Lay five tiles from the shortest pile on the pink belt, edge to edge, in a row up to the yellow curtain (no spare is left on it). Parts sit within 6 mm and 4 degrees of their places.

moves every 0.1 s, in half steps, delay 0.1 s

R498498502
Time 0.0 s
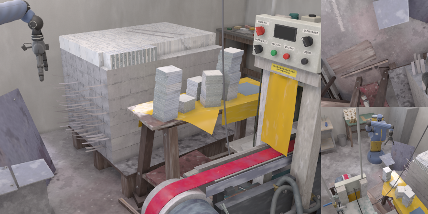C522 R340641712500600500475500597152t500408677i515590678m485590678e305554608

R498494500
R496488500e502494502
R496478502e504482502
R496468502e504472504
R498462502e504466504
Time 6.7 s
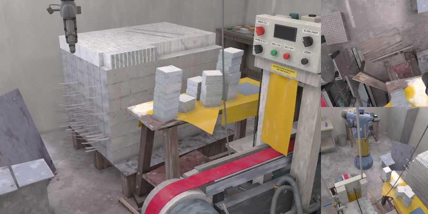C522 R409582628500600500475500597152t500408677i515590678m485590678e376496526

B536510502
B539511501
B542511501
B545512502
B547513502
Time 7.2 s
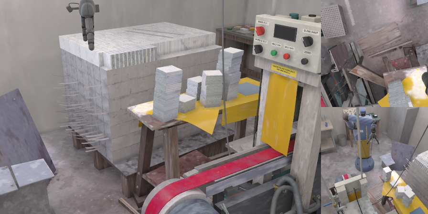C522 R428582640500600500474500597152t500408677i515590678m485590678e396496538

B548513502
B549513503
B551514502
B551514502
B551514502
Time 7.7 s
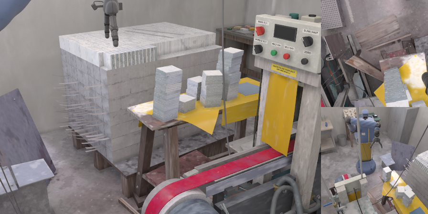C522 R452582656500600500473500596152t500408677i515590678m485590678e421496553

B551514502
B550514502
B549513502
B547512502
B545512502
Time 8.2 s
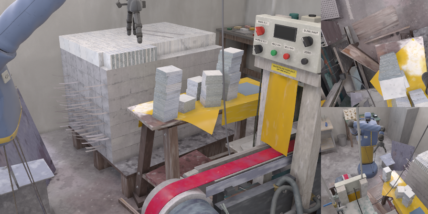C522 R476582672500600500472500596152t500408677i515590678m485590678e446496569

B543512502
B540511502
B537510502
B534509501
B530508501
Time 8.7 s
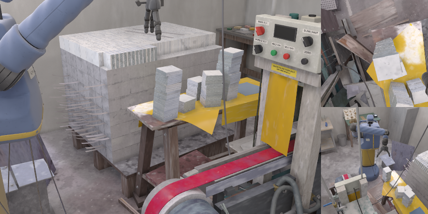C522 R495582685500600500472500596152t500408677i515590678m485590678e465495581

B526507501
B522506501
B517505501
B513504500
B509502500
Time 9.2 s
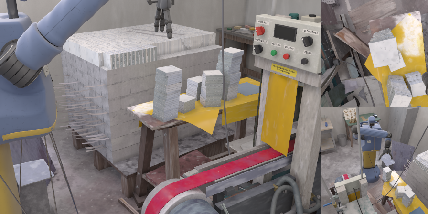C522 R506582692500600500471500596152t500408677i515590678m485590678e475495587

hold
hold
hold
hold
hold
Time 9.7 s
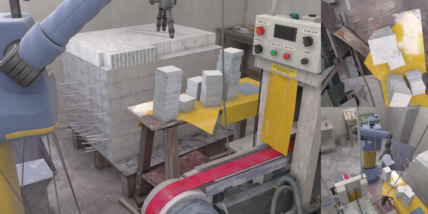C522 R507582693500600500471500596152t500408677i515590678m485590678e476496588

hold
hold
hold
R498504508500498500500t500502500i500498500m500498500e498500512
R503514520500496500500t500511500i500489500m500489500e493498524
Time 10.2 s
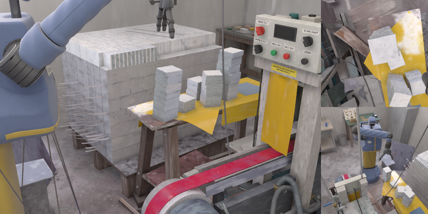C522 R507582693500600500471500596152t500408677i515590678m485590678e476495589

R509526538500494500500t500512500i500488500m500488500e485494540
R516540552500492500500t500510499i500489499m500489499e478490557
R522550563500488500500t500508499i500490499m500490499e474492569
R524556569502486498500t500507500i500490500m500490500e488514574
R526558573502486498500t500506500i500495500m500495500e504536574
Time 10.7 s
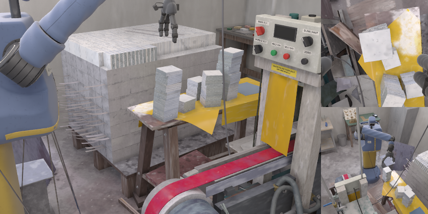C522 R512593705499600499463501593126t500424676i515573678m485573678e470494606

R528558573502486498500t500504500i500499500m500499500
R526556569502488498500t500502502i500494501m500494501
R520554563502488498500t500499500i500498500m500498500e518558564
R515548550502490498500t500501500
R509540538502492498500t500512500i500492500m500492500
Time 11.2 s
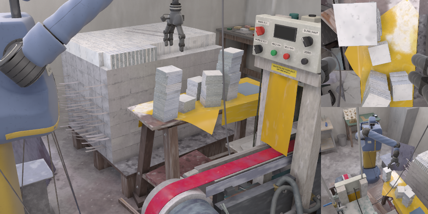C522 R520609724499600499452500588116t500428677i515566678m485566678e472507625

R505526522t500503500i500501500m500501500
R500518508502498498500t500500499
hold
R496500500
hold
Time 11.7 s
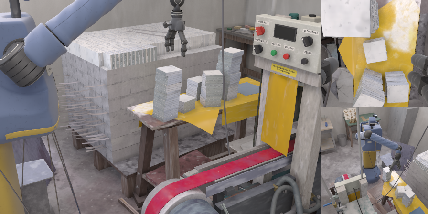C522 R521615728500600500450500586113t500431677i515567678m485567678e473510627

hold
hold
R498498500
R498496500
R496496500
hold
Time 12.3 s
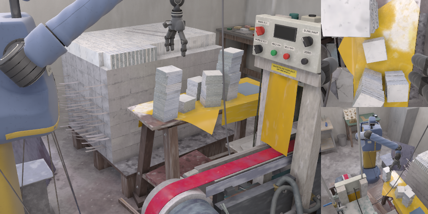C522 R521615728500600500450500586113t500431676i515567678m485567678e473510627

hold
hold
R500508504500498500500
R504524506
R510548510500494500500
R516568516500492500500
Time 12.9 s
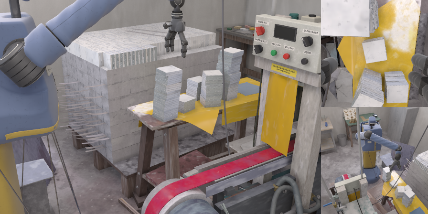C522 R522619729500600500448500586114t500431676i515567678m485567678e475514629

R521584519500492500500
R523594519500490500500e519564535
R523596521500488500500e515564536
R525594521502488498500e525580533
R523596521502488498500e531594529
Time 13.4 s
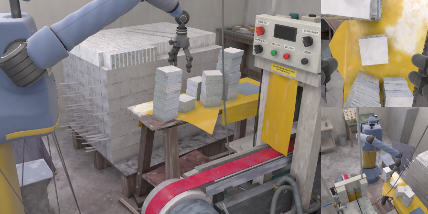C522 R529644734499600499440500580114t500431676i515567678m485567678e481531638

R523598517502490498500e529598529
R516596514502490498500e527596523
R508592508500490498500
R498576502500492498500e518574509
R492558498502494498500e520560499
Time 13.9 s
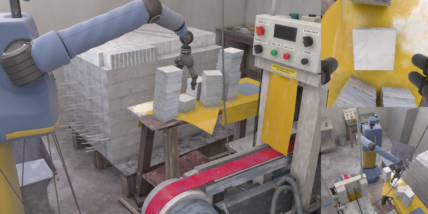C522 R534671738499600499432500574114t500431676i515567678m485567678e487553643

R494540496502496498500
R496524496
hold
R498500500
hold
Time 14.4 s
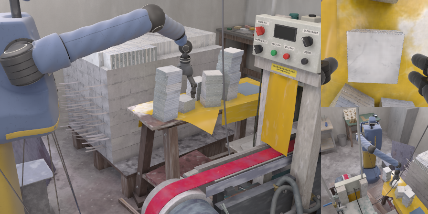C522 R534679737500600500431500572114t500431676i515567678m485567678e489558641

hold
R498506500500498500500
R498518500
R498528500
R498530500
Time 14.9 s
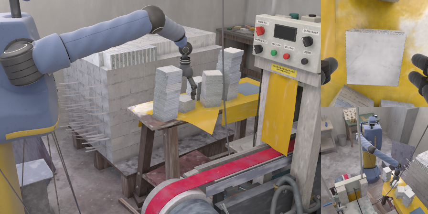C522 R534683737500600500430500571114t500431676i515567678m485567678e489560642

R496522500
R496512500
hold
R498500498
hold
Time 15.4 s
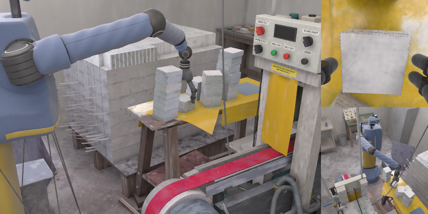C522 R534687737500600500430500571114t500431676i515567678m485567678e490563642

hold
Rt500505501i500497500m500497500
Rt500513501i500489500m500489500
Rt500512500
Ri500489500m500489500
Rt500496500i500499500m500499500
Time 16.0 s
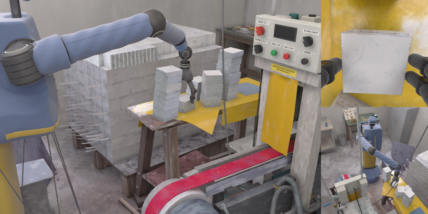C522 R534687737500600500430500571097t500440677i515560678m485560678e490563642

R498496500t500504500i500494500m500494500
Rt500514500i500489500m500489500
Rt500517500i500488500m500488500
Rt500521499i500484499m500484499
Ri500483499
Rm500483499
hold
Rm500484499
hold
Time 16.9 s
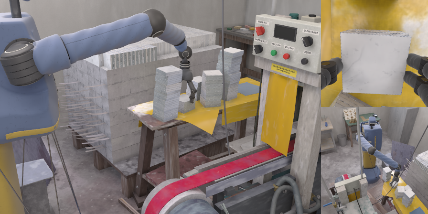C522 R534687737500600500430500571094t500440677i515557678m485557678e490563642

R498494500
R498490500
R498482500
R496472498
R496460498
R498450500
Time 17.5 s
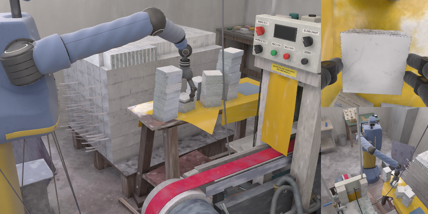C522 R534682737500600500430500571094t500440677i515557678m485557678e490560641

R498454500
R498466500
R498478500
R498488500
hold
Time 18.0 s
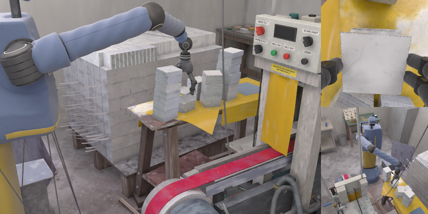C522 R534674737500600500430500571094t500440677i515557678m485557678e489555641

hold
R506492494500498500500
R518488485500494500500
R539488473500492500500
R557494458500490500500e506502492
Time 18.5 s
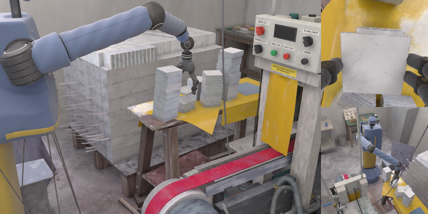C522 R538673734499600500427500569094t500440677i515557678m485557678e489555639

R564500438500490498500e515500474
R558502422500490498500e525496453
R545502407500492500500
R531498401500496500500
R521500397
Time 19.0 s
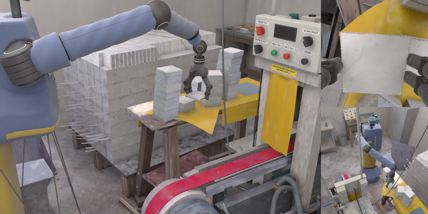C522 R553674712500600500422500563094t500440677i515557678m485557678e497551622

R517500395
R517502397500502500500e524488417
R517500399500504500500
R517498399498506500500
R517500397498506500500e525522411
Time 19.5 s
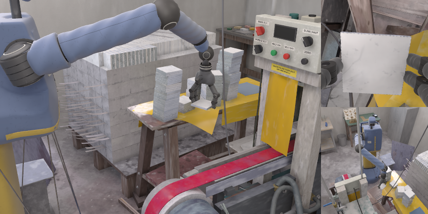C522 R558676683500600500424500565094t500440677i515557678m485557678e504546596

R519502397500506500500e523526409
R521504395500508502500e514512418
R521498399498508500500e508506428
R521498401498508500500e504504430
R521500401500508500500
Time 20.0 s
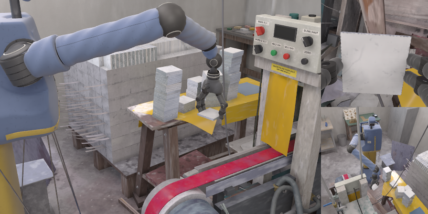C522 R564677654500600500429500570094t500440677i515557678m485557678e507548570

R523500399500508500500e506526418
R523500397500510502500e506534418
R525500397500510504500e500526426
R529496401502508502500e494512434
R531494401502510502500e492510438
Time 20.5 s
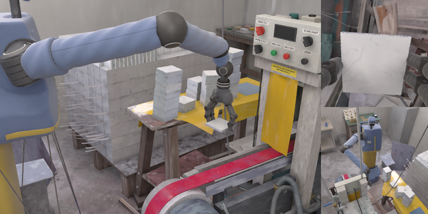C522 R572678626499600502435497576094t500440677i515557678m485557678e506552547

R533490403504510504500e492510444
R535488405504510504500e490508448
R539486405504510504500e493512456
R541484407504508504500e493512462
R541482409502508502500e493510470
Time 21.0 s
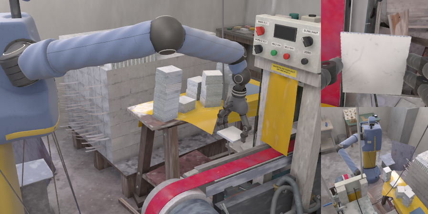C522 R582676599495600507442491581094t500440677i515557678m485557678e503554531

R538484415500510500500
R530494429500508500500e501530480
R524502445500506500500e506538486
R515506464
R507504482498504498500
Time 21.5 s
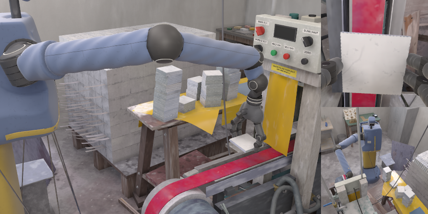C522 R591676581494599509448490585094t500440677i515557678m485557678e502558524

R500502494
hold
hold
hold
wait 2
R496494502
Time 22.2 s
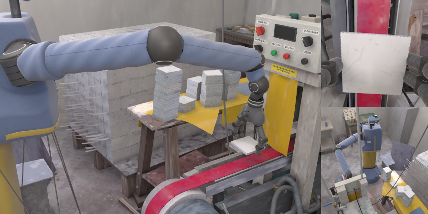C522 R591677580495600508449491585094t500440677i515557678m485557678e502559523

R496492504
hold
hold
hold
R498506502
R502520502502500500500
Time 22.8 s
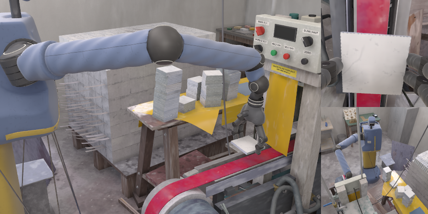C522 R591677580495600508449491585094t500440677i515557678m485557678e502559524

R506536504502498502500
R506548504
R504550506
R502542502
R500532502
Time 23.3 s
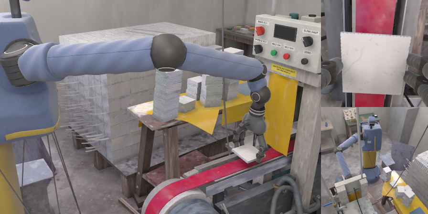C522 R593690581494599509448489585094t500440677i515557678m485557678e505568527

R498524502
R498514502
R498506500
hold
hold
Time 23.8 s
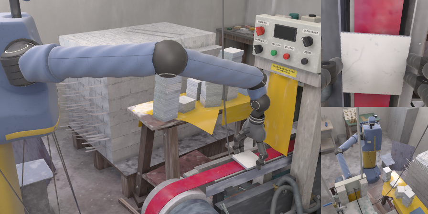C522 R594696581494599509448490585094t500440677i515557678m485557678e505570528

hold
Rt500515499i500488499m500488499
R496494502t500505500i500496500m500496500
R496490502t500499500i500501500m500501500
R498486502500500498500t500498500i500503500m500502500e502496510
R498476502496500496500t500497500i500504500m500504500
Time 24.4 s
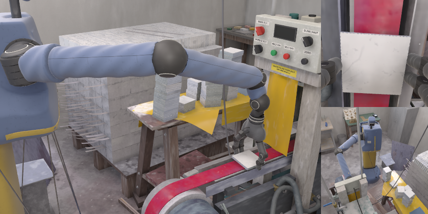C522 R593695581495600508448490585098t500438677i515558678m485558678e505569527

R496466502494500496500t500496500i500505500m500505500
R494462502492500496500t500493500i500508500m500509500
R496460502490500494500
R498466502492500494500
R496476502494500498500
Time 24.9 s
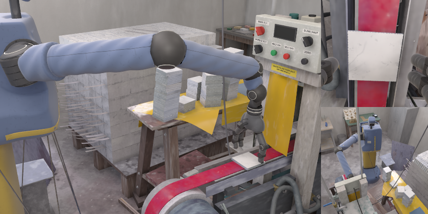C522 R593686581500600501448499585113t500431677i515567678m485567678e504562528

R498486502
hold
hold
hold
R490490508
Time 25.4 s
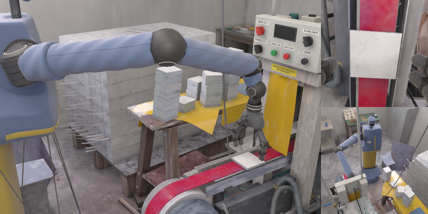C522 R593685581499600500448500585114t500431677i515567678m485567678e504562529

R481484519500498498500
R467482539500496498500
R452486559500494500500e502492512
R444490576500494500500e505492520
R439492588500496500500e507496526
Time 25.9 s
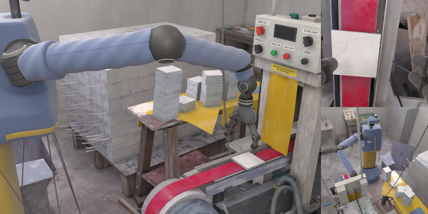C522 R584682594501600500444500583114t500431677i515567678m485567678e503558529

R439492592500496502500e509500532
R445492592500494502500e511500540
R451494593500494502500e513504550
R455492599502494500500e514504556
R461492601502494500500e514502564
